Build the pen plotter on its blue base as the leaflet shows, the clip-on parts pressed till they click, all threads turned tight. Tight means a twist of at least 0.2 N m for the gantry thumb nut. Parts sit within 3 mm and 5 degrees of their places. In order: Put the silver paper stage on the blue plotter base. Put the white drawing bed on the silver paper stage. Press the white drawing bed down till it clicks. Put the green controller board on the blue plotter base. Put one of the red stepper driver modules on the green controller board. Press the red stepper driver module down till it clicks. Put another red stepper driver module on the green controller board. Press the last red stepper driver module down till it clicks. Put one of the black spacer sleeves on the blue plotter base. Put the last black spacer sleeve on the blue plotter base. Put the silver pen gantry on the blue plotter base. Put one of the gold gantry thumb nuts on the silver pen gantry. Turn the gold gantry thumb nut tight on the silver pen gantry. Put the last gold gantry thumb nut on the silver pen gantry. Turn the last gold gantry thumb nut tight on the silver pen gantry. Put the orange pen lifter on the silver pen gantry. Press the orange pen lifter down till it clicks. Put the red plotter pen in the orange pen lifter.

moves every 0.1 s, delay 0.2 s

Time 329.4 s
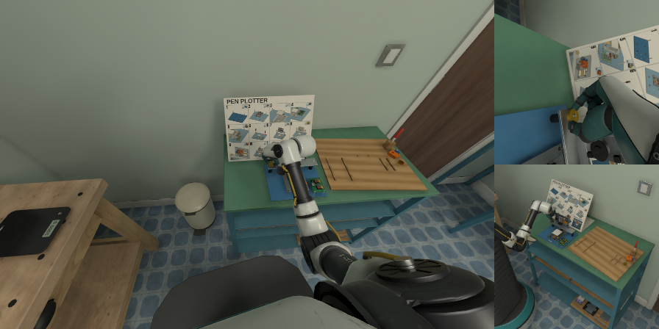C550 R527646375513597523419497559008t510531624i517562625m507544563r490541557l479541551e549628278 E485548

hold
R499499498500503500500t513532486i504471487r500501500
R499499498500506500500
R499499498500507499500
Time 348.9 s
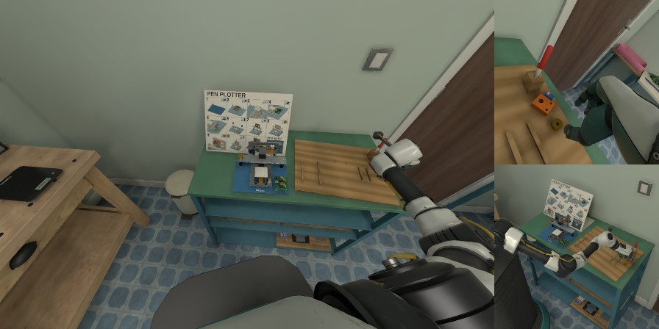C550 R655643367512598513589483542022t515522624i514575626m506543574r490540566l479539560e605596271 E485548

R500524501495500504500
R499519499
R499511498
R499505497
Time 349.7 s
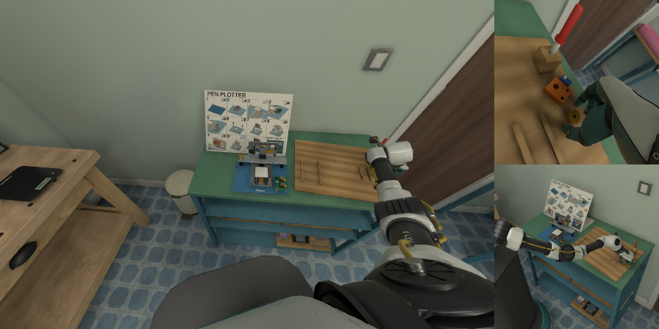C550 R657658369500600501590500543022t515522624i514575626m506543574r490540566l479539560e591599289 E485548

Ri499492500
Rt500505500i499491500
Rt500505500i500489500
Rt500504500i500488499
Rt500504500i500486499
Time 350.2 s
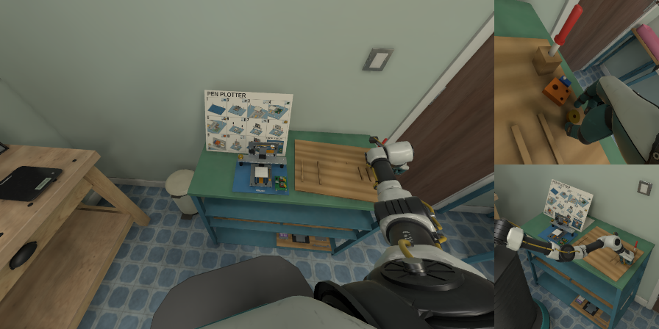C550 R657658369501600501590499543016t515526625i514572627m506543574r490540566l479539560e591599289 E485548

Rt500504500i500486498
Rt500503499i500489498
Rt500508498i501486496m500500498r500501498l500500498
Rt501510497i502485495m500500497r500500497l501500497
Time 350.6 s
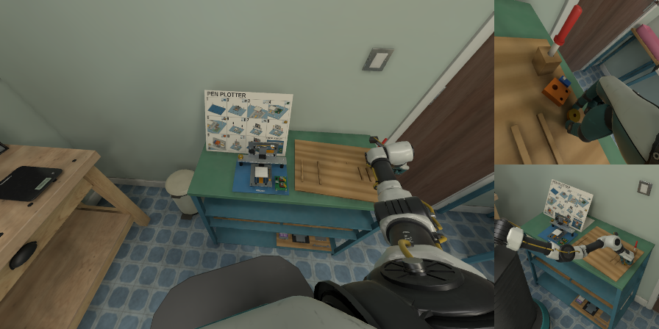C550 R657658369501600501590499543010t515529625i514565628m506543574r490540566l479539560e591599289 E485548

Rt501513497i502484496m500500497
Rt501511497i502484496m500500497r500500497l501501497
Rm500500497r500500497
hold
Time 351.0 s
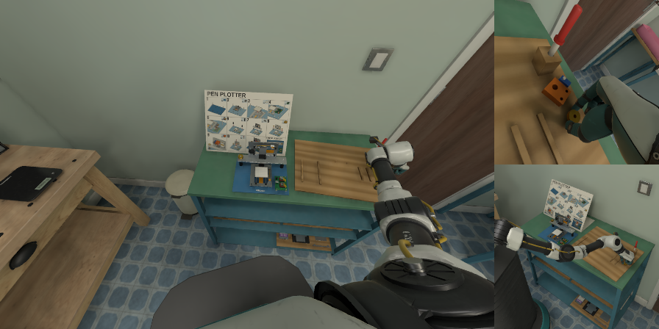C550 R657658369501600501590499543009t515529625i515563627m506543571r490540563l479539557e591599289 E485548

Ri503483495m500500497r500500497l500500498
R497500497
R495492498i503484495m500500497r500501497l500500498
R491481498500498501500
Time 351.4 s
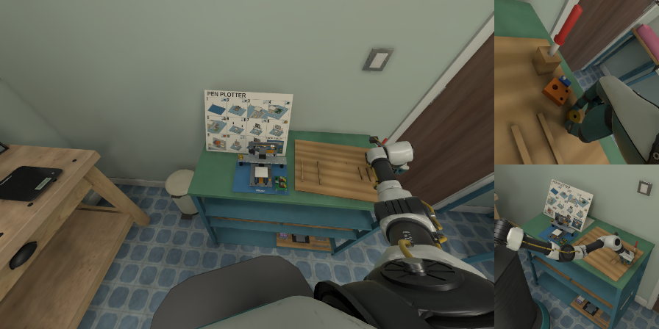C550 R657658369501600501590499543009t515529625i515562628m506544568r490540560l479540555e591599289 E485548

R483466500500495500500t501510498i501488497m500500497r500501498l500501498
R473459501500493500500i501489497m500501498r500501499
R463460502500490500500t502511498r500502499
R455466503500488500500t502512497i502488496
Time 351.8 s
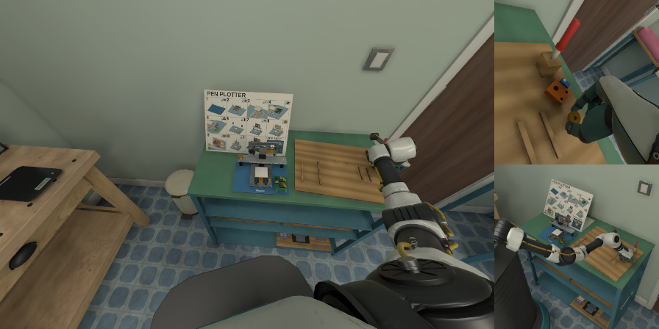C550 R653651369500600500589500546009t515528625i516560627m507544565r490541558l478541553e596599283 E485548

R448477504499486501500i502487496
R446488505499485501500m500500499
R443495506500484501500r499500499
R443498506500485501500l500501499
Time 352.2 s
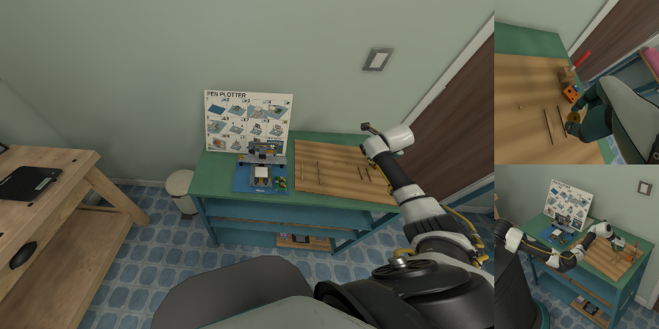C550 R635638371501600500580499560010t516528625i515559627m507545564r490543557l478541552e602597275 E485548

R442497506500484501500i502489497
R444497506500485501500t501508498i501491497m500500501r500500501l500500501
R443498506500484500500m500500502r500500502l501499502
R443499506500484500500m500499503r500499503l501499503
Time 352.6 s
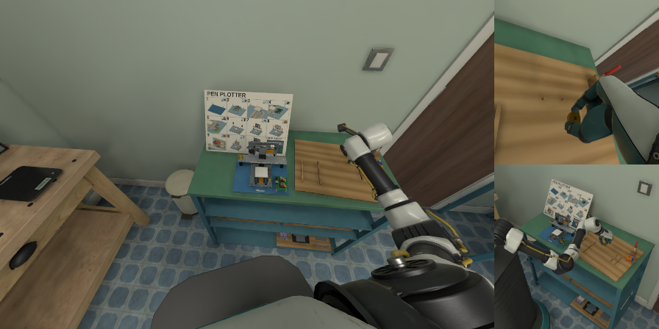C550 R612637374500600500564500576009t516528625i515560627m507545563r489543556l478542551e598604275 E485548

R445498505500485500500t501509498i501491498m500499503l501499502
R444498505500485501500
R444499505500485501500
R443498506500484501500
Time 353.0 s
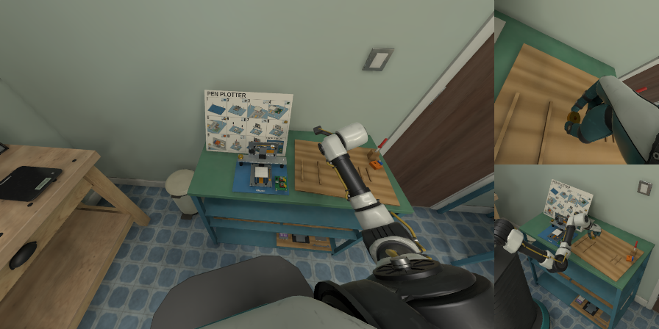C550 R588637377500600500545500589010t516527625i515560627m507544566r490542559l478541554e584614278 E485548

R445498505500485500500m500500501r500500501l500500501
R444498505501485500500
R447499505501486500500
R451499505500486501500
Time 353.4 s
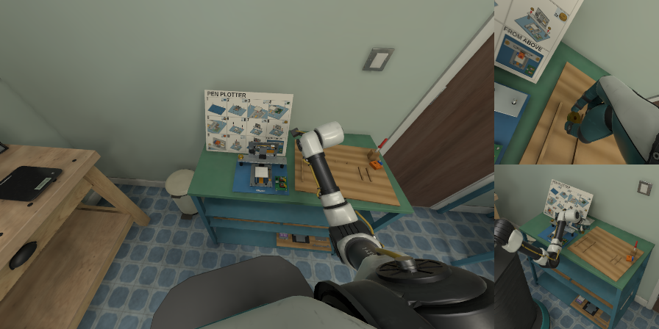C550 R564637380500600500524500597010t516527625i515560627m507544567r490542559l478540554e566621283 E485548

R465503503500490501500
R479507501500494500500
R491505499
hold
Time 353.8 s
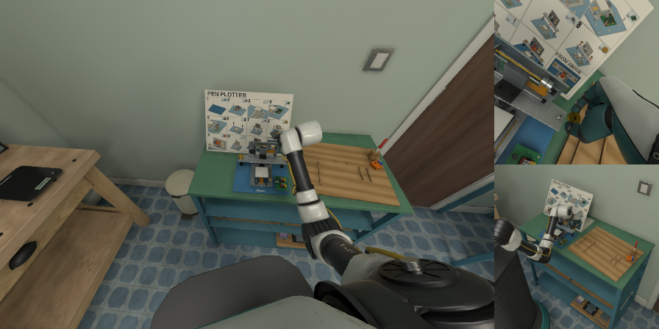C550 R545638382499600500505500600010t516527625i515560627m507544568r490542560l478540555e550624286 E485548

hold
hold
hold
hold
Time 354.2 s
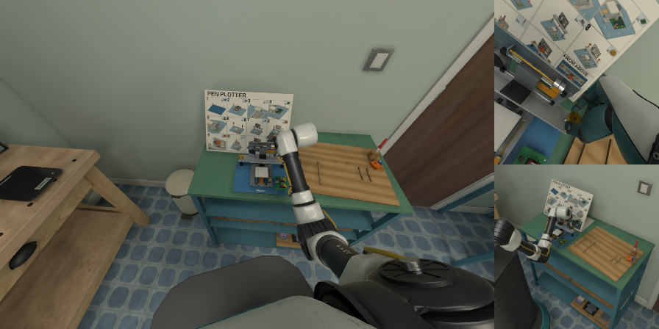C550 R543640382500600500503500600010t516527625i515560627m507544568r490542560l478540555e548624285 E485548

R500498499
hold
hold
R500498498
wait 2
R498498499501500498500
R497498500502500495500
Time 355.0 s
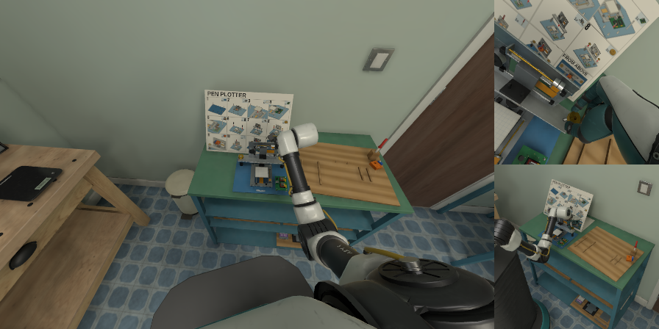C550 R543640382499600500503500600010t516527625i515560627m507544568r490542560l478540555e548624285 E485548

R496498500502500494500
R497497499501500495500
R497498499501500495500
R498498499501500495500
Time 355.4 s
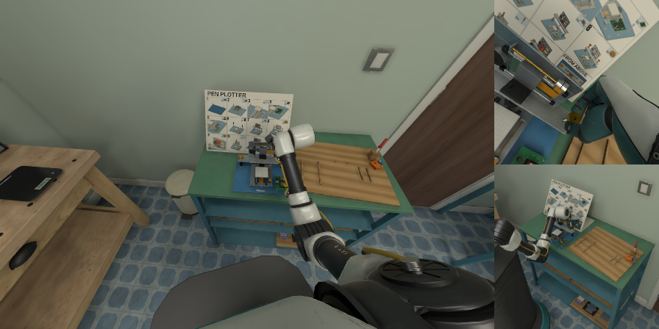C550 R543640382505600502504498600010t516527625i515560627m507544568r490542560l478540555e545625285 E485548

R498498499501500496500
R498498499502500497500
R499498499501500498500
R499498499
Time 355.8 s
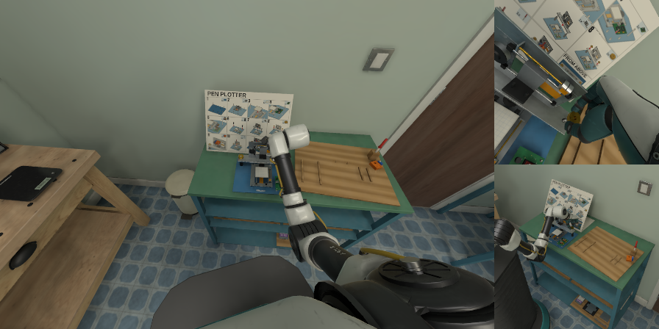C550 R542640383511599503503497600010t516527625i515560627m507544568r490542560l478540555e541625285 E485548

hold
hold
R499500499500500499500
R499501499499500498500
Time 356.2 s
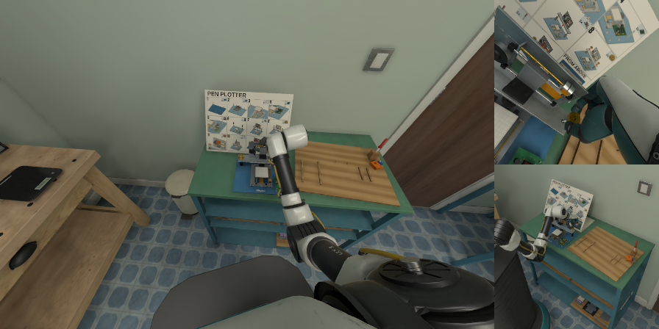C550 R542639383513599504503496600010t516527625i515560627m507544568r490542560l478540555e540625285 E485548

R499504499
R499506499
R500508499
R500507499
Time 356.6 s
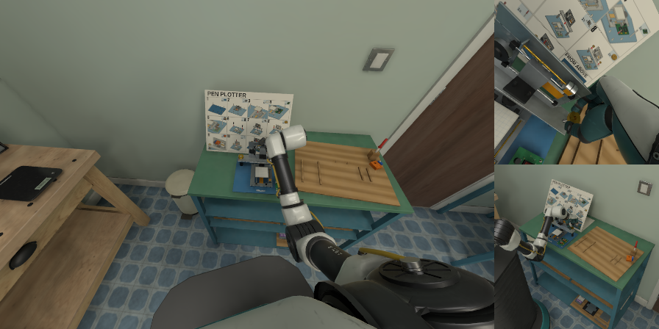C550 R542641383515599503503497600010t516527625i515560627m507544568r490542560l478540555e540625285 E485548

hold
hold
hold
R500501499
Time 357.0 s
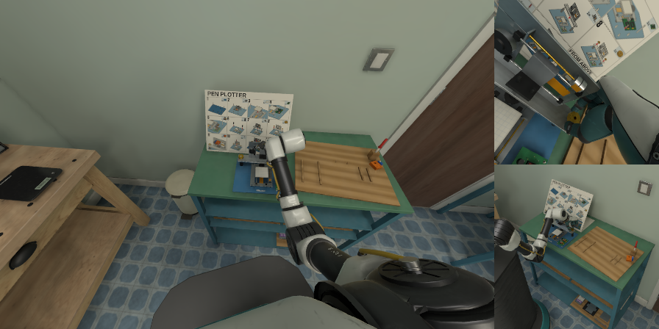C550 R542644383515599502503497600009t517527625i515560627m507544568r490542560l478540555e540626283 E485548

R500503499
R500503499
hold
Rt499510498i502491497
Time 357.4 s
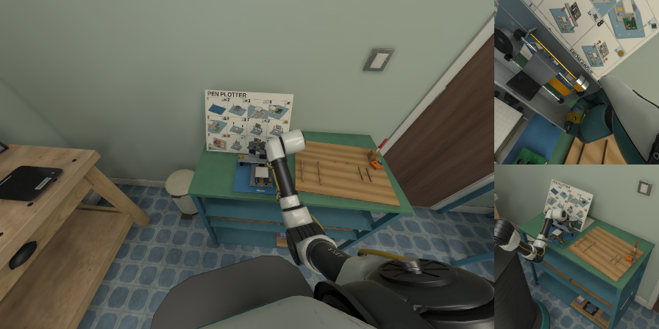C550 R542645383515599503503497600009t517527625i515559627m507544568r490542560l478540555e540626283 E485548

Rt499511498i502490497m500500499r500500499l501500499
Rt500508498i501492498m500500501r500500501l500500501
Rt500499500i499501500m500500502r500500502
Rt500495500i499505500m500500503r500500503l500500503
Rt496496500i503504500m500500503r500500503
Rt490499500i509502500m500500503l500500502
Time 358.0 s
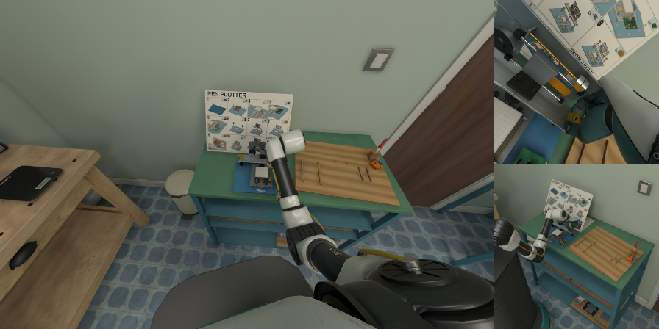C550 R542645383514599503503497600011t517526625i515560627m507544569r490542561l478540556e540626283 E485548

Rt486504500i513497500r500500502l500500502
R498497498t487506500i512495500m500500502
Rt494508500i506492500r500500502
Rt502509499i498488498m500500502l501500501
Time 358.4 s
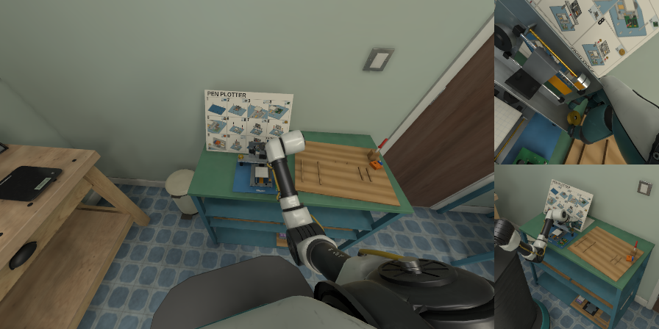C550 R542646383515599503503497600014t506525625i526564628m507544572r490542564l478540558e540626283 E485548

R498499498500499500500t508512499i493484497
Rt510510499i492484496
Rl500500501
Rt510510499i493485496r500500501
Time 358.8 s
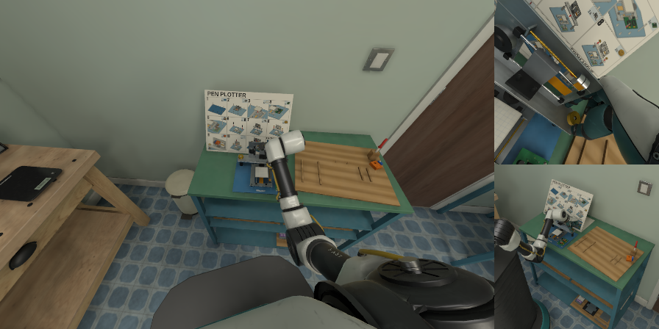C550 R542645383515599503503496600010t503528625i531563628m507544574r490542566l478540559e540626283 E485548

Ri493485496
Rt511510498i492486496m500501501
Rt511510498i492486496
Rt512510497i493486495
Rt512511497i495487496
